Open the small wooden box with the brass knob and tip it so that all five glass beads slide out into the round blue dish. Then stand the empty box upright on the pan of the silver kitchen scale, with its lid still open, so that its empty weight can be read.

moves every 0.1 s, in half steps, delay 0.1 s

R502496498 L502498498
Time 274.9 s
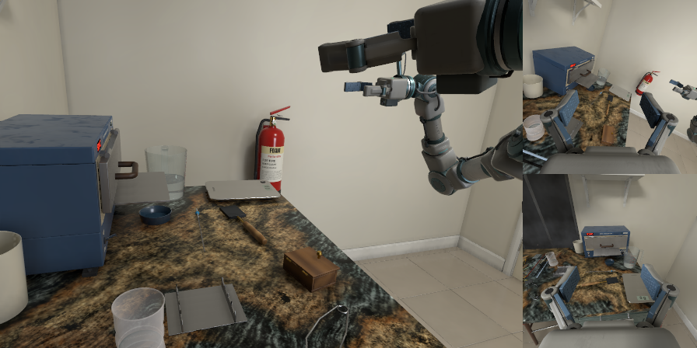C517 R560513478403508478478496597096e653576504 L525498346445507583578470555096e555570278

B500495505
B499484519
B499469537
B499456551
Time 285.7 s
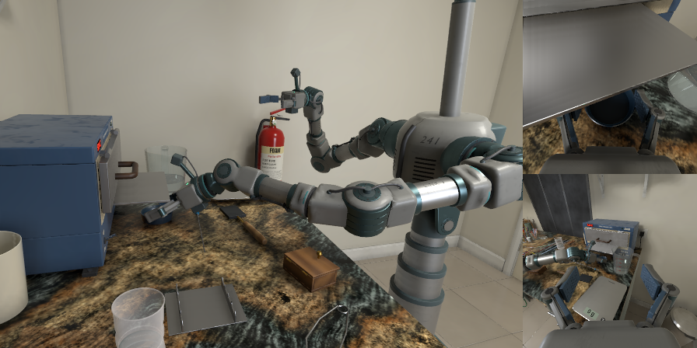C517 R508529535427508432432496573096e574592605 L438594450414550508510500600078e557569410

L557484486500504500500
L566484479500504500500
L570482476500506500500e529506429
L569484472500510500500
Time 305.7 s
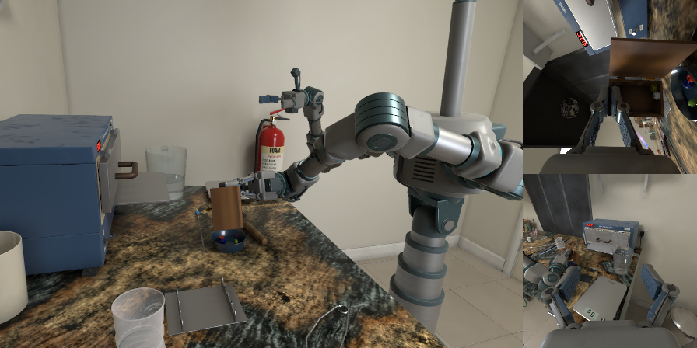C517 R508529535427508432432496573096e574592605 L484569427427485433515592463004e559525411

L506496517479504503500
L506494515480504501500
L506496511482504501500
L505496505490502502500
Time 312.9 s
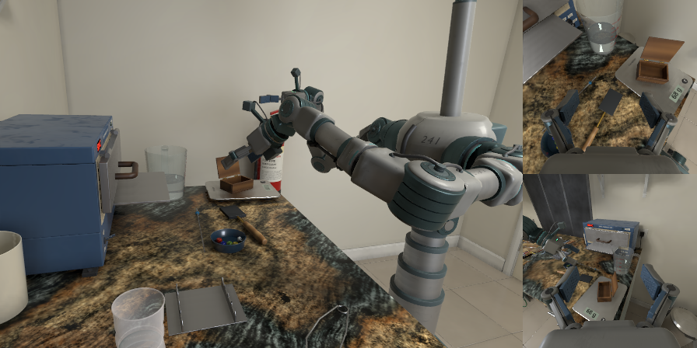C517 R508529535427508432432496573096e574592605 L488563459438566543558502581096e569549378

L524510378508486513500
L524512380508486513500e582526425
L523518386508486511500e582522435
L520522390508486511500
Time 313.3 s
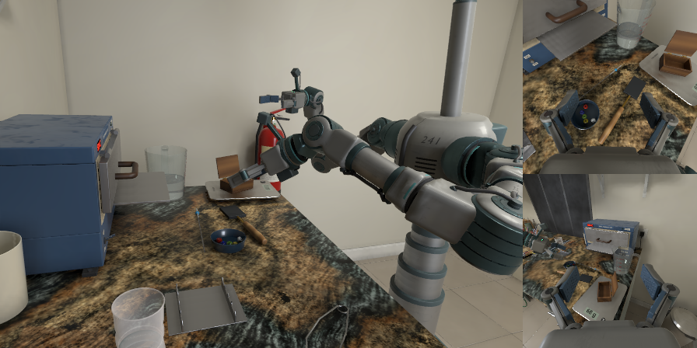C517 R508529535427508432432496573096e574592605 L492565436429557541550501586096e586556359

L515526413507490509500
L508530447503494507500
L502524472
L501510490500498500500
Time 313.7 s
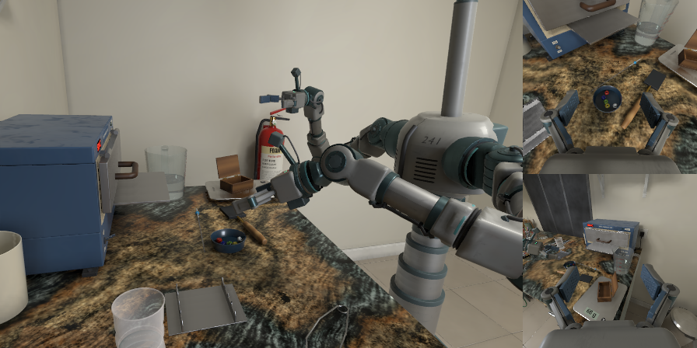C517 R508529535427508432432496573096e574592605 L496572417422550537543500590096e601561350

hold
hold
hold
L500498500
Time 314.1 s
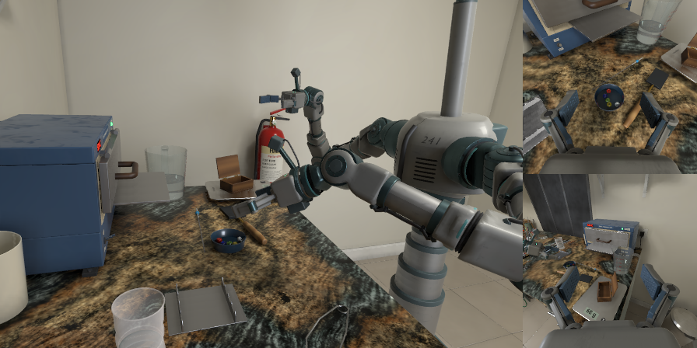C517 R508529535427508432432496573096e574592605 L495573416421550537542500591096e602562350

L495508503
L491518507
L482532510
L478542511
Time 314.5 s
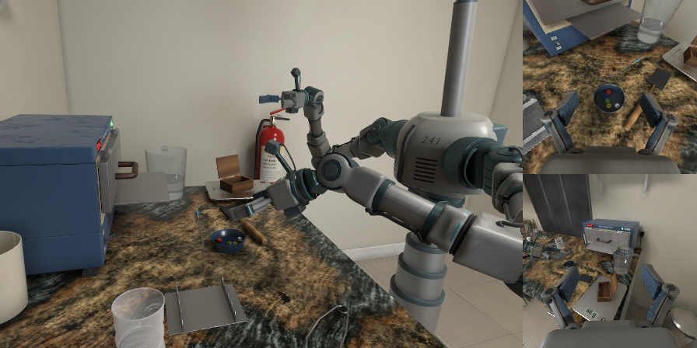C517 R508529535427508432432496573096e574592605 L493576417422550537542500591096e601563351

L476548515
L478550513
L480548511e484520516
L484544510
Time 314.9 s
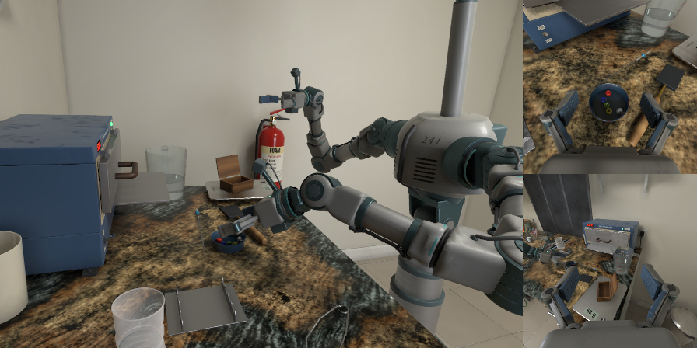C517 R508529535427508432432496573096e574592605 L488587420422550537543500590096e597568354

L491530505
L496520501
L500508500
hold
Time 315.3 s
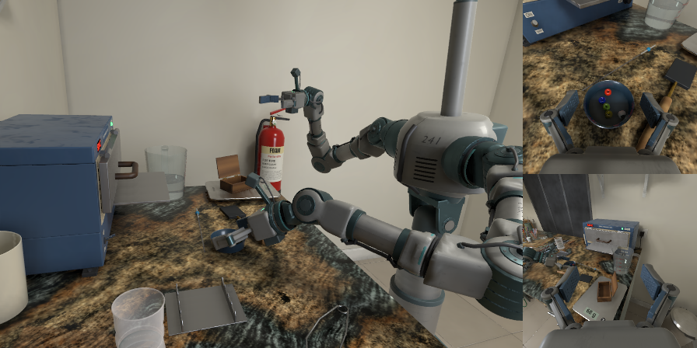C517 R508529535427508432432496573096e574592605 L485594421422550537542500591096e595572356

hold
hold
L502496498500500500478
hold
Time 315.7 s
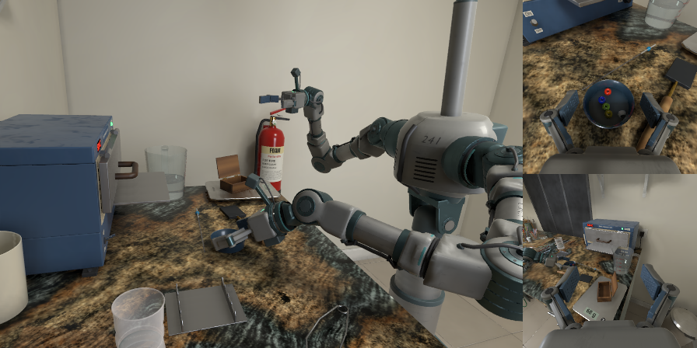C517 R508529535427508432432496573096e574592605 L485594421422550537542500591096e595572356

hold
hold
L502496500
L502490500
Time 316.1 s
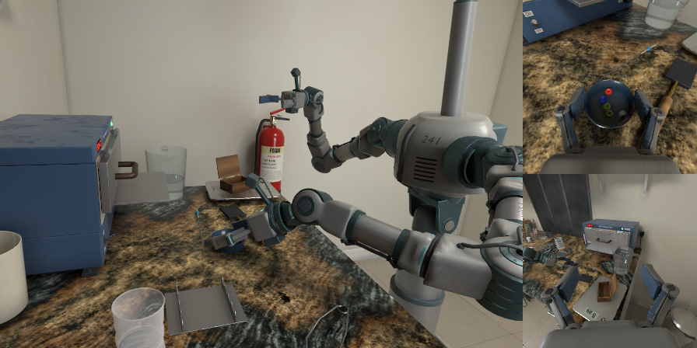C517 R508529535427508432432496573096e574592605 L485594421422550537542500591078e595572356

L502480502
L499468506500496502500
L492462515500494502500
L479468529500488500500
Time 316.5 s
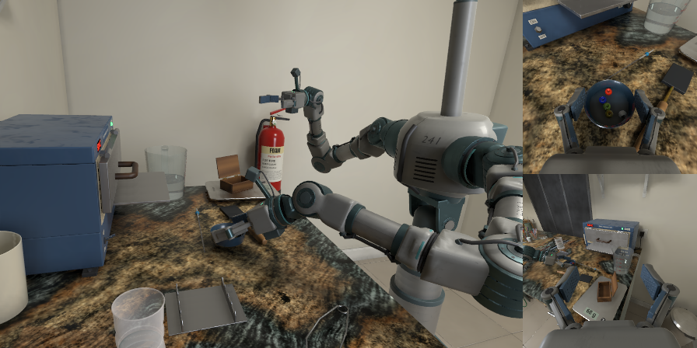C517 R508529535427508432432496573096e574592605 L485590422421550535541500591078e594571357

L469476544500482500500
L458486550500480500500
L452496549500480500500e439508560
L451504547500482502500e442508564
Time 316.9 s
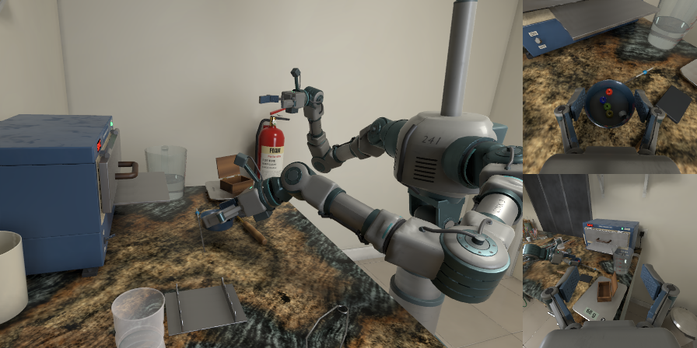C517 R508529535427508432432496573096e574592605 L476586432417550525529500596078e583572365

L447506545500484502500e448510567
L443510540502486500500e449508571
L442512536502486500500
L441510532500488502500
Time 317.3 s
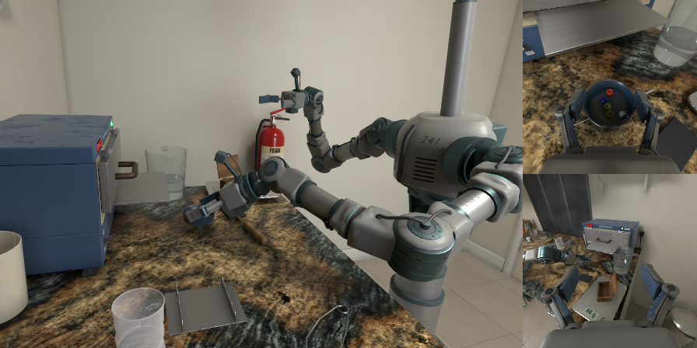C517 R508529535427508432432496573096e574592605 L463589442415550516518500598078e571573379

L439510527500490502500
L438510523500492502500
L441510517
L450508513500496500500
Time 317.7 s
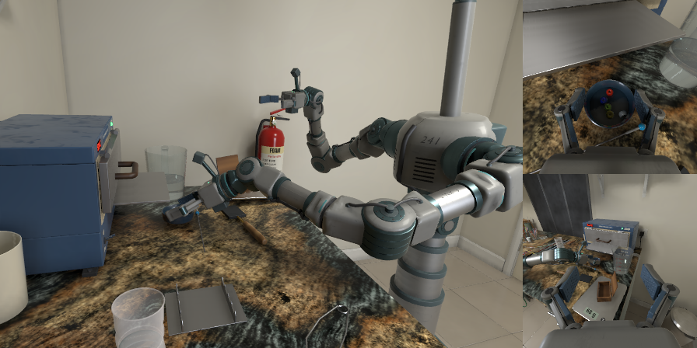C517 R508529535427508432432496573096e574592605 L449591448414550509511500599078e563573395

L461506506
L475504502
L486504500500500502500
hold
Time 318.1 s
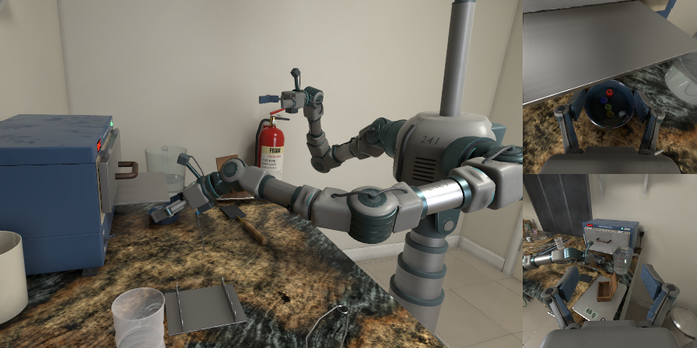C517 R508529535427508432432496573096e574592605 L441594450414550508509500600078e559571406

L501498496
hold
hold
hold
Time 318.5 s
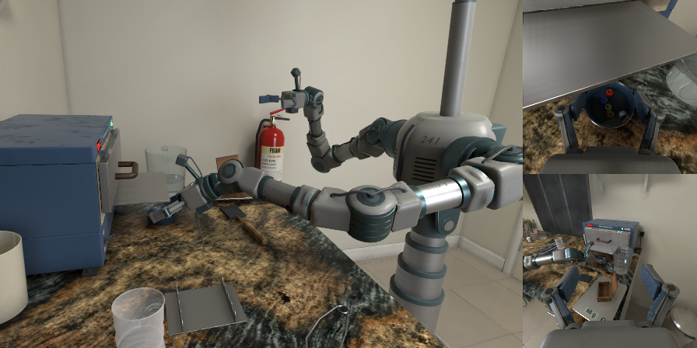C517 R508529535427508432432496573096e574592605 L440594449414550508509500600078e558571407

hold
L504498499500500500518
hold
hold
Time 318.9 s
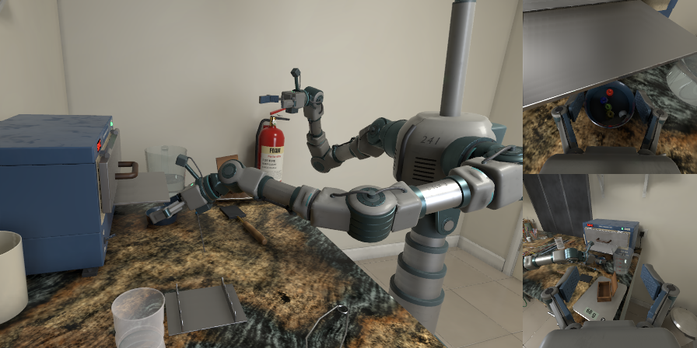C517 R508529535427508432432496573096e574592605 L440594449414550508509500600088e558571407

hold
L510494498
L525492496
L546488493
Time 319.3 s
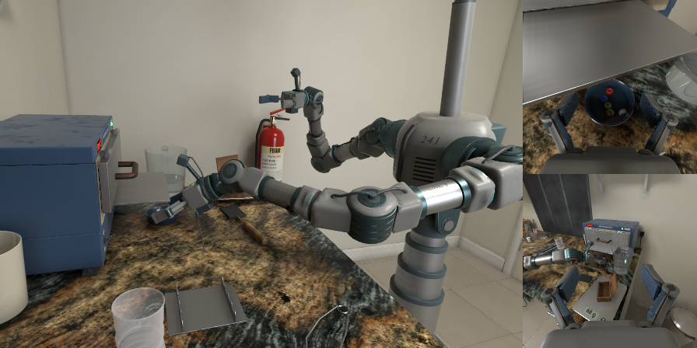C517 R508529535427508432432496573096e574592605 L441594449414550508509500600096e559571406

L564482493
L576474491
L582464490e525500441
L582454492e522490447
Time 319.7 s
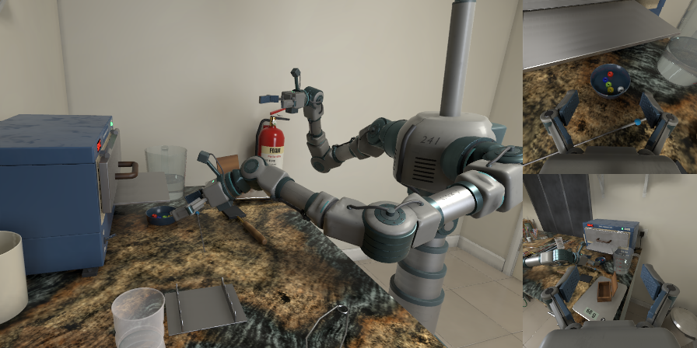C517 R508529535427508432432496573096e574592605 L455590448413549508509500600096e563574394

L580446494e519484454
L572442493
L560440493
L547446495
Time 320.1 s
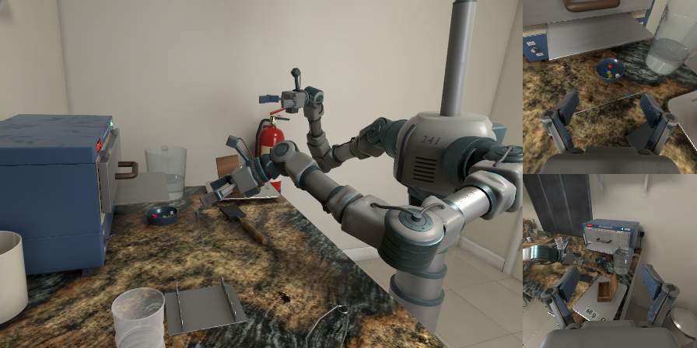C517 R508529535427508432432496573096e574592605 L472579446413549508509500600096e569571383

L533458497
L518472499
L508488499
hold
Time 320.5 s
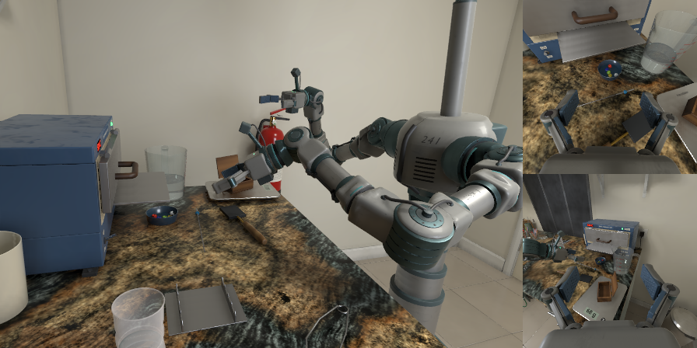C517 R508529535427508432432496573096e574592605 L477572446414550508510500600096e570568379

hold
hold
hold
hold
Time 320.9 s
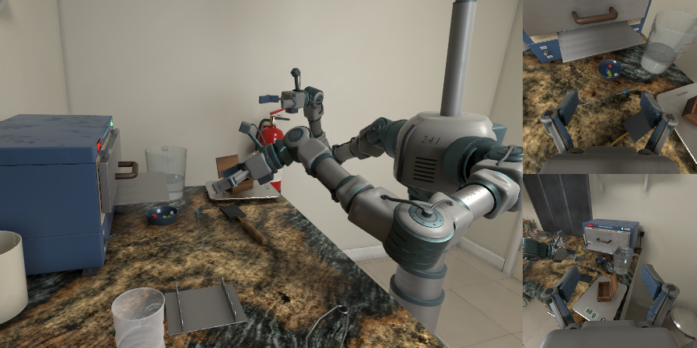C517 R508529535427508432432496573096e574592605 L477572446414550508509500600096e570568379

hold
hold
hold
hold
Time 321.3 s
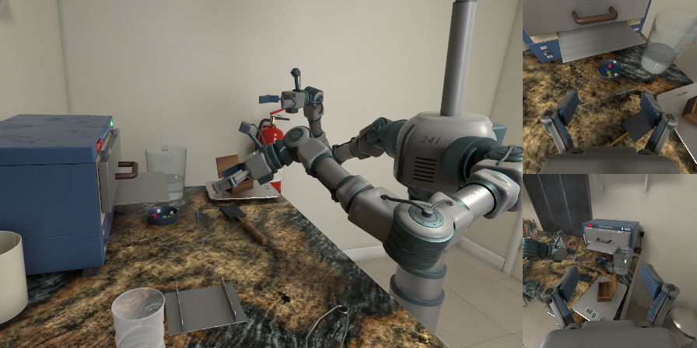C517 R508529535427508432432496573096e574592605 L477572446414550508509500600096e570568379

hold
hold
hold
hold
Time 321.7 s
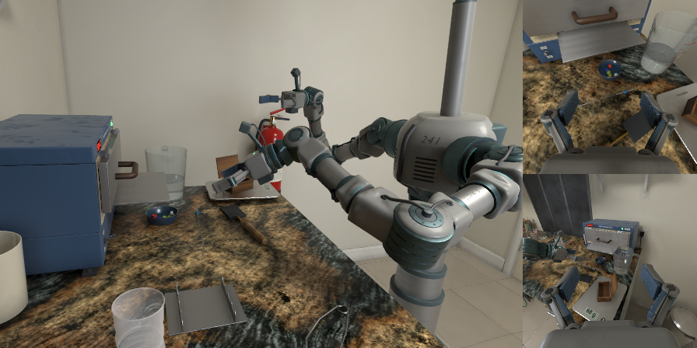C517 R508529535427508432432496573096e574592605 L477572446414550508509500600096e570568379

hold
hold
hold
hold
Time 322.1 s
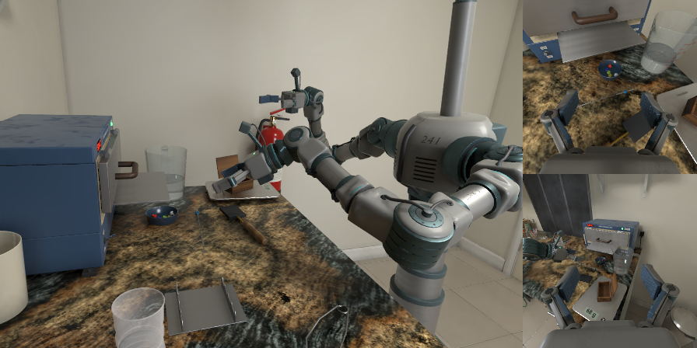C517 R508529535427508432432496573096e574592605 L477572446414550508509500600096e570568379

done
